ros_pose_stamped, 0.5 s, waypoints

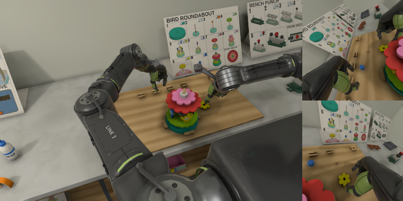R 480 -141 73, 19 17 -97, 66 -75 0, 28, tips 15 17 124, 15 76 125, 6 43 74, -10 40 66, -22 39 59. L 609 26 82, -15 -9 -99, -50 86 0, 21, tips 15 -21 125, 15 -72 126, 6 -43 74, -10 -41 66, -22 -39 60. Base. Camera -38 265 641, 70 -21 -68, -32 -95 -4
right_pose: {position: {x: 0.4798, y: -0.1409, z: 0.0729}, orientation: {x: -0.928, y: -0.350, z: -0.121, w: 0.044}}
right_gripper: {position: 0.0278}
right_thumb: {thumb_x: 0.0151, thumb_y: 0.0172, thumb_z: 0.1241}
right_index: {index_x: 0.0150, index_y: 0.0764, index_z: 0.1251}
right_middle: {middle_x: 0.0065, middle_y: 0.0434, middle_z: 0.0741}
right_ring: {ring_x: -0.0099, ring_y: 0.0403, ring_z: 0.0662}
right_little: {little_x: -0.0217, little_y: 0.0392, little_z: 0.0595}
left_pose: {position: {x: 0.6092, y: 0.0261, z: 0.0820}, orientation: {x: 0.259, y: -0.962, z: 0.023, w: 0.082}}
left_gripper: {position: 0.0213}
left_thumb: {thumb_x: 0.0150, thumb_y: -0.0215, thumb_z: 0.1245}
left_index: {index_x: 0.0153, index_y: -0.0724, index_z: 0.1257}
left_middle: {middle_x: 0.0061, middle_y: -0.0432, middle_z: 0.0743}
left_ring: {ring_x: -0.0098, ring_y: -0.0406, ring_z: 0.0656}
left_little: {little_x: -0.0217, little_y: -0.0392, little_z: 0.0598}
base: {forward: 0.0000, left: 0.0000, turn_left: 0.000}

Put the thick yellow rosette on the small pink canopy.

right_pose: {position: {x: 0.4869, y: -0.1410, z: 0.0632}, orientation: {x: -0.788, y: -0.602, z: -0.104, w: 0.080}}
right_gripper: {position: 0.0334}
right_thumb: {thumb_x: 0.0151, thumb_y: 0.0132, thumb_z: 0.1241}
right_index: {index_x: 0.0150, index_y: 0.0804, index_z: 0.1251}
right_middle: {middle_x: 0.0065, middle_y: 0.0435, middle_z: 0.0741}
right_ring: {ring_x: -0.0099, ring_y: 0.0403, ring_z: 0.0656}
right_little: {little_x: -0.0214, little_y: 0.0390, little_z: 0.0602}
left_pose: {position: {x: 0.6092, y: 0.0258, z: 0.0819}, orientation: {x: 0.259, y: -0.962, z: 0.023, w: 0.082}}
left_gripper: {position: 0.0211}
left_thumb: {thumb_x: 0.0151, thumb_y: -0.0214, thumb_z: 0.1247}
left_index: {index_x: 0.0152, index_y: -0.0722, index_z: 0.1257}
left_middle: {middle_x: 0.0060, middle_y: -0.0434, middle_z: 0.0746}
left_ring: {ring_x: -0.0098, ring_y: -0.0407, ring_z: 0.0652}
left_little: {little_x: -0.0214, little_y: -0.0394, little_z: 0.0594}
base: {forward: 0.0001, left: 0.0001, turn_left: 0.000}
